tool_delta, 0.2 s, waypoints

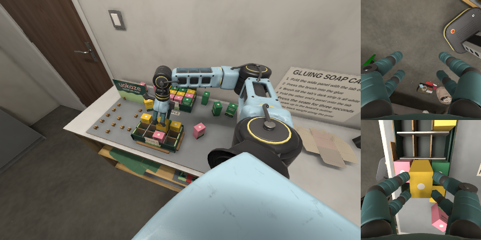R -88 455 381, -11 99 -7, 30 10 95, 34, tips 19 -25 131, 19 25 131, -19 25 131, -19 -25 131. L -523 374 -114, 1 100 1, 100 -1 10, 58, tips 18 37 131, 19 -37 131, -19 -37 131, -19 37 131. Base. Head -46 50. Camera 614, 0 77 64, 100 0 0

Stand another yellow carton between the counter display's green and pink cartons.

R496503510498499500486t500510498i500483495m500482494r500516495 L500500500500499500501t500499500i500500500m500500500r500500500 B500500500 E500500
